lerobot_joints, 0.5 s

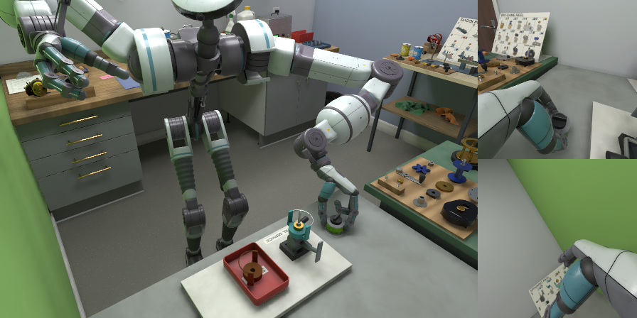R joints 56 140 -25 135 -55 -13 -109, 595 -349 518, 57 73 -38, 82 -54 19, 119, tips 21 -14 152, 30 130 154, 6 130 155. L joints 106 61 -99 130 19 -80 146, 683 211 28, 44 -35 -82, -63 -78 0, 27, tips 21 -24 154, 22 -89 155, 9 -54 93. Torso joints 378. Base. Camera 1271 -335 735, -78 31 -54, 37 93 0
{"right_j1.pos": 55.7, "right_j2.pos": 140.3, "right_j3.pos": -24.9, "right_j4.pos": 134.9, "right_j5.pos": -54.6, "right_j6.pos": -12.7, "right_j7.pos": -108.7, "right_grip.pos": 100, "right_thumb_x.pos": 21.4, "right_thumb_y.pos": -13.6, "right_thumb_z.pos": 151.9, "right_index_x.pos": 29.9, "right_index_y.pos": 129.6, "right_index_z.pos": 153.6, "right_middle_x.pos": 5.8, "right_middle_y.pos": 130.3, "right_middle_z.pos": 154.5, "left_j1.pos": 105.5, "left_j2.pos": 60.5, "left_j3.pos": -98.9, "left_j4.pos": 130.3, "left_j5.pos": 19.1, "left_j6.pos": -79.9, "left_j7.pos": 145.6, "left_grip.pos": 23, "left_thumb_x.pos": 21.2, "left_thumb_y.pos": -23.6, "left_thumb_z.pos": 153.7, "left_index_x.pos": 22.4, "left_index_y.pos": -89.0, "left_index_z.pos": 155.2, "left_middle_x.pos": 8.6, "left_middle_y.pos": -54.0, "left_middle_z.pos": 93.2, "t1.pos": 377.8, "forward.pos": 0.0, "left.pos": 0.0, "turn_left.pos": 0.0}

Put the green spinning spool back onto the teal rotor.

{"right_j1.pos": 55.7, "right_j2.pos": 140.3, "right_j3.pos": -25.0, "right_j4.pos": 134.9, "right_j5.pos": -54.6, "right_j6.pos": -12.7, "right_j7.pos": -108.7, "right_grip.pos": 100, "right_thumb_x.pos": 21.2, "right_thumb_y.pos": -13.5, "right_thumb_z.pos": 151.9, "right_index_x.pos": 30.0, "right_index_y.pos": 129.5, "right_index_z.pos": 153.6, "right_middle_x.pos": 5.7, "right_middle_y.pos": 130.2, "right_middle_z.pos": 154.5, "left_j1.pos": 107.4, "left_j2.pos": 60.8, "left_j3.pos": -99.1, "left_j4.pos": 131.1, "left_j5.pos": 20.7, "left_j6.pos": -80.5, "left_j7.pos": 145.3, "left_grip.pos": 9, "left_thumb_x.pos": 22.1, "left_thumb_y.pos": -34.5, "left_thumb_z.pos": 151.1, "left_index_x.pos": 23.2, "left_index_y.pos": -78.8, "left_index_z.pos": 152.7, "left_middle_x.pos": 8.7, "left_middle_y.pos": -53.3, "left_middle_z.pos": 85.9, "t1.pos": 378.5, "forward.pos": 0.0, "left.pos": 0.0, "turn_left.pos": 0.0}
